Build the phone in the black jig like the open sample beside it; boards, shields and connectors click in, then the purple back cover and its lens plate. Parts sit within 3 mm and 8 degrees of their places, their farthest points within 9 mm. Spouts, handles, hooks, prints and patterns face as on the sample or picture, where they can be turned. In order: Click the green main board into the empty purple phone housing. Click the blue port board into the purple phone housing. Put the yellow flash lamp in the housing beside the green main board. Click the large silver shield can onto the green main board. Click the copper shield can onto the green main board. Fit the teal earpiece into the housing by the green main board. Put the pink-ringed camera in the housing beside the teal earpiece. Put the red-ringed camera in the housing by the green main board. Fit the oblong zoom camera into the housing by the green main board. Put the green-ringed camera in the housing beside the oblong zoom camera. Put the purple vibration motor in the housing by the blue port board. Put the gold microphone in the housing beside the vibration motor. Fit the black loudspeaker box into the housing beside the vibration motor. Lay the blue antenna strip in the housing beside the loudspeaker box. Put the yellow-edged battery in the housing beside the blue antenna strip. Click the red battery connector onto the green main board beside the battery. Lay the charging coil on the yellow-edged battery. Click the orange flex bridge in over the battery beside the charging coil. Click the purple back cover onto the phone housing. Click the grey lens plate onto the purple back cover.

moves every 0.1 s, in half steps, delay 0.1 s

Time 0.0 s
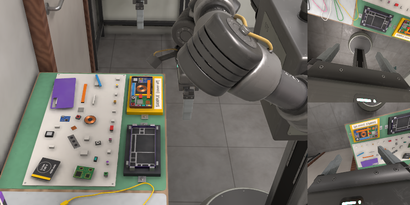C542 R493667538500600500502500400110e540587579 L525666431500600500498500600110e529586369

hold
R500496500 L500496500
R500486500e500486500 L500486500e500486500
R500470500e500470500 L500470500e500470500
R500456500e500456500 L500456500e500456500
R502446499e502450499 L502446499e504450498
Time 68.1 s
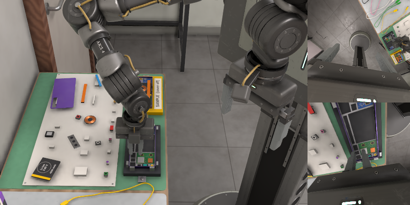C542 R490731446500600500600500498018e456635487 L550633376500600500437500577110e592553331

R425504574502504499500
R430508567500504500500
R441510558500504500500
R453510545500504500500
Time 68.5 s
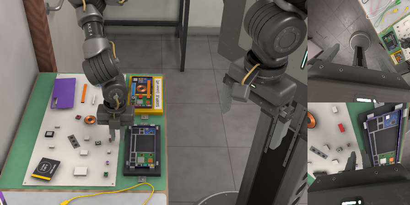C542 R475732460500600500600500495018e455631507 L550633376500600500437500577110e592553331

R471506527
R486504513
R495502504
R498500501
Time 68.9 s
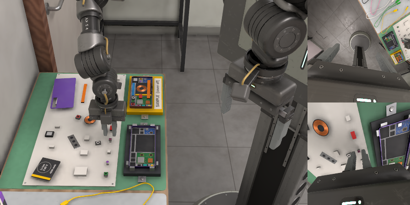C542 R470733466501600500600499494018e456630515 L550633376500600500436500577110e592553331

hold
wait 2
R500506500500494500500
R500512500500488500500
R500518500500488500500
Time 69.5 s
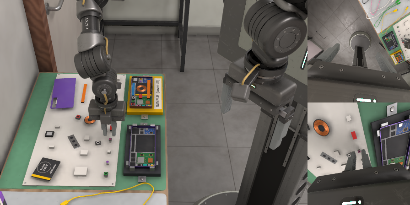C542 R469733466500600500600500495018e456630515 L550633376500600500437500577110e592553331

R500520500500490500500
R500520500500494500500
R500516500
R500508500
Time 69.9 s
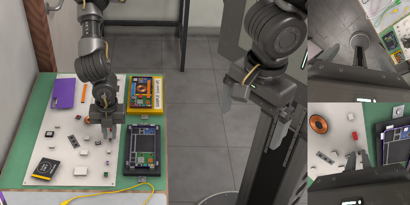C542 R469737466500600500600500502018e457632514 L550633376500600500437500577110e592553331

R500504500
hold
hold
R500498500500500500490
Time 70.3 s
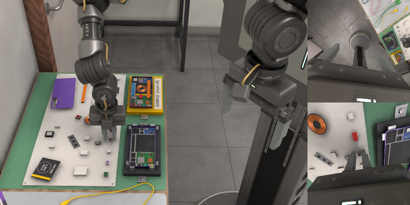C542 R469739466500600500600500502018e457633514 L550633376500600500437500577110e592553331

Re497494495
hold
R502500499
hold
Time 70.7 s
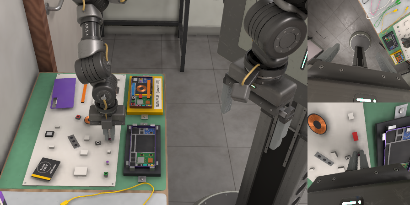C542 R469738466500600500600500502008e457632514 L550633376500600500437500577110e592553331

hold
hold
R500490500
R502480499
R509470491
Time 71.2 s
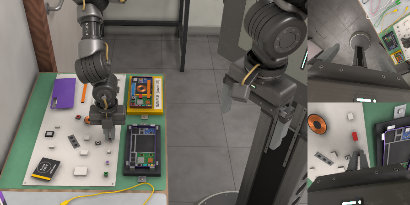C542 R469737466500600500600500502008e457632514 L550633376500600500436500577110e592553331

R517468480
R534468459
R548474443500502500500
R562484430
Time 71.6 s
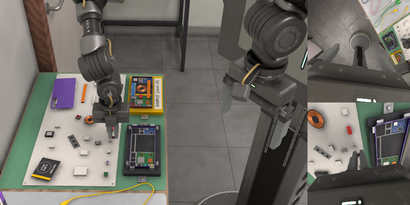C542 R474731460500600500600500502008e456630511 L550633376500600500436500577110e592553331

R566494426e498512401
R565504428500502500500
R561510433
R551516444500502500500
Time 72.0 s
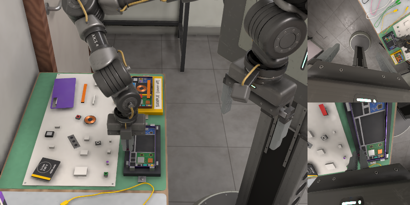C542 R487731446500600500600500500008e455632492 L550633376500600500436500577110e592553331

R539514457500502500500
R524510473
R513504485
hold
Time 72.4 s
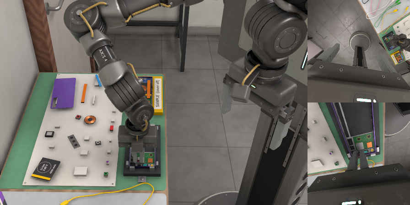C542 R494733438500600500600500499008e458637480 L550633376500600500437500577110e592553331

R502500499
hold
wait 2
R501506502
R501512502
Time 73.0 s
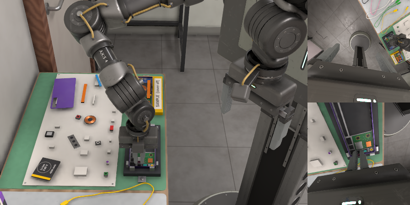C542 R494733437500600500600500499008e458637479 L550633376500600500437500577110e592553331

R501516502
R500514500
R500510500
hold
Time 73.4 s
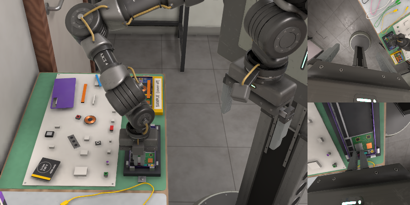C542 R494736438500600500600500499008e459639479 L550633376500600500436500577110e592553331

hold
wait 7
R500500500500500500505
hold
hold
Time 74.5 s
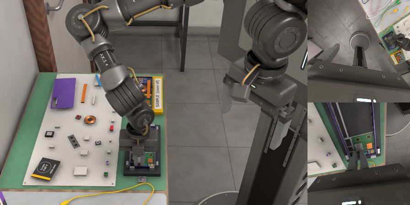C542 R494736438500600500600500499010e459640479 L550633376500600500437500577110e592553331

hold
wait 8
R500492500
R499484503500498500510
R490478512500492500500
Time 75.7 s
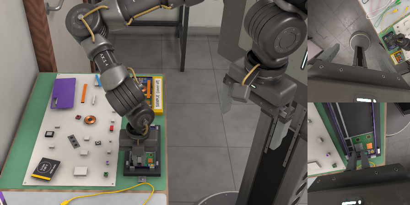C542 R494736438500600500600500499013e459639479 L550633376500600500437500577110e592553331

R475480526500484500500
R450482549500470500500e483468562
R431484569500456500500e480458587
R415488586500444500500
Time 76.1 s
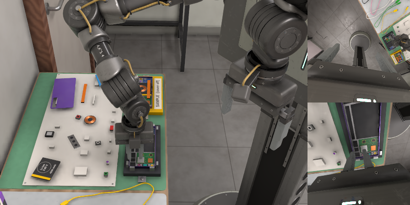C542 R490732442500600500599500511023e456635486 L550633376500600500436500577110e592553331

R406494595500436500500
R400498600500434500500
R400498600500434500500
R402502599501434502500e514468598
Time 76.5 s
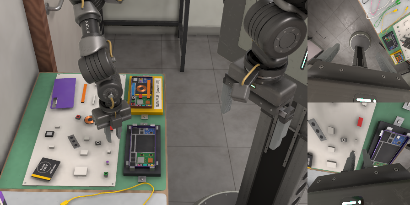C542 R471730461500600500586500551023e455627510 L550633376500600500437500577110e592553331

R402506599501432502500e516472579
R407510592500436500500e516478565
R416514583500442500500e515488548
R430516570501452502500
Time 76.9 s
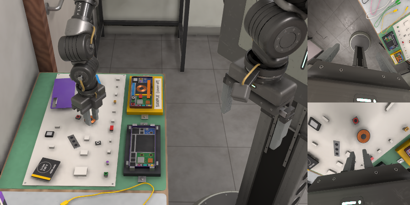C542 R451731481500600500556500583023e458622527 L550633376500600500436500577110e592553331

R448512552501464502500
R467508534500478500500
R481504516500488500500
hold
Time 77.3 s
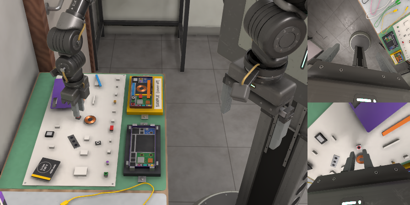C542 R440734492500600500532500595023e460622531 L550633376500600500436500577110e592553331

hold
hold
hold
hold
R500506500498502501500
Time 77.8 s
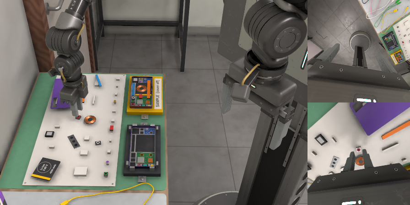C542 R439734493500600500530500595023e460622531 L550633376500600500437500577110e592553331

R500514500498506501500
R503522501500508500500
R502524499500506500500
R500522500500504500500
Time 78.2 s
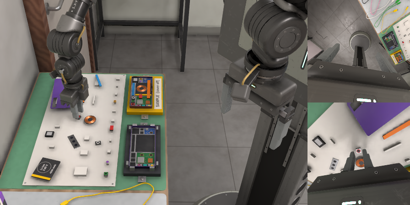C542 R439738493500600500533500594023e460623531 L550633376500600500437500577110e592553331

R500516500
R501510497
hold
hold
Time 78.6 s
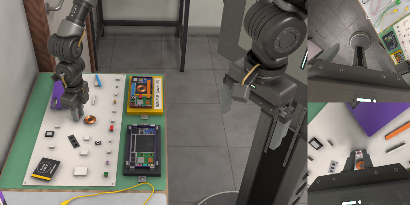C542 R439741492500600500534500594023e459625529 L550633376500600500437500577110e592553331

R501500502
R501500502501500502489
hold
R500500500500500500500
hold
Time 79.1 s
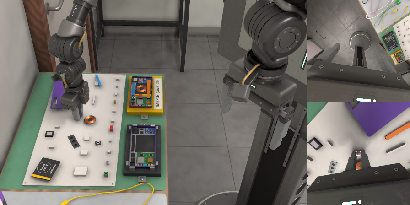C542 R439741493499600500534500594015e459626529 L550633376500600500436500577110e592553331

hold
hold
R500494500
R500486500
R500476500
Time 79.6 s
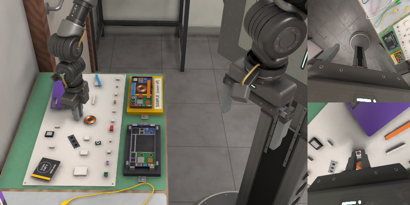C542 R439740493500600500534500594015e459625529 L550633376500600500436500577110e592553331

R504472498
R512468488500498500500
R524468475500496500500
R543468452500492500500e492484484
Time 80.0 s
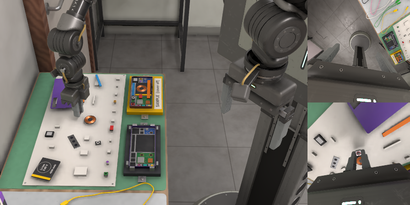C542 R440734491500600500533500594015e460623532 L550633376500600500436500577110e592553331

R561474434500488500500e487488469
R578480418500484500500
R589488410502482499500
R593492403502482499500
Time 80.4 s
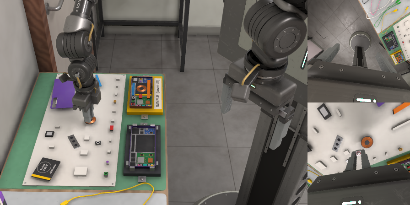C542 R453729478499600500525500597015e458620527 L550633376500600500437500577110e592553331

R591498404500482500500e481516402
R591504404499482498500e485516392
R592508406499482498500
R588510411499484498500
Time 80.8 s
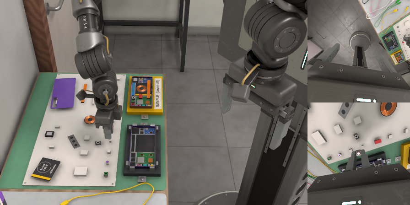C542 R472729458500600500512500599015e454623508 L550633376500600500436500577110e592553331

R579512419500486500500
R565514433500488500500
R549514450500490500500
R529510468500494500500
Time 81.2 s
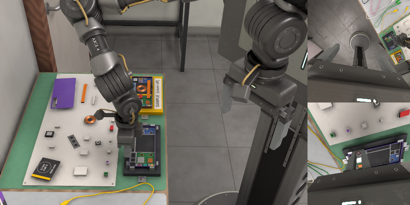C542 R487732443500600500503500600015e455629486 L550633376500600500437500577110e592553331

R516504483
R506502495
hold
hold
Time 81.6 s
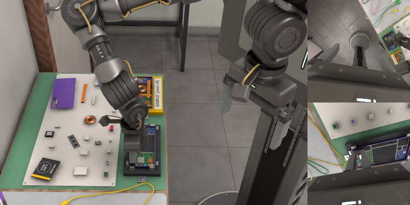C542 R490733440500600500501500600015e457632479 L550633376500600500437500577110e592553331

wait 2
R500506500500498500500
R501512502
R503516501
R500514500
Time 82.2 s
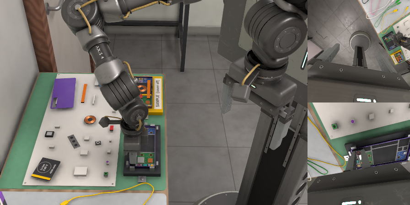C542 R490734440500600500500500600015e457633480 L550633376500600500436500577110e592553331

R500510500
hold
hold
hold
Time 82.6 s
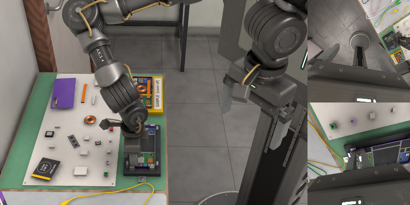C542 R490736440500600500500500600015e457634480 L550633376500600500436500577110e592553331

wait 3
R500500500500500500504
hold
R500496500
R500490500
R501486506e495484503
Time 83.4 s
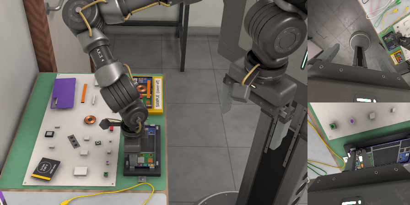C542 R490736440500600500500500600019e457634480 L550633376500600500437500577110e592553331

R502490519
R501496530
R501500538
R500506531
